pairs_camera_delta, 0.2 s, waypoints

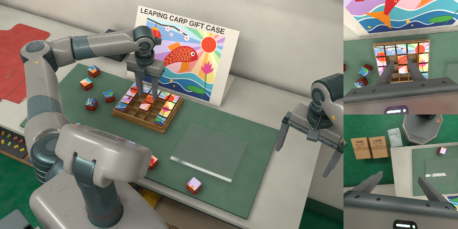R 359 120 1046, 1 66 75, -78 -46 41, 128. L -91 -79 1460, 1 66 75, 93 27 -25, 48. Base. Camera 1921, -1 -66 -75

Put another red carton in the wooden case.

R: position x=-1 y=+0 z=+0 | L: position x=-100 y=-6 z=-14 rotation rx=-0.4 ry=-28.5 rz=-32.3 | base forward=+0 left=+0 turn_left=+0.0
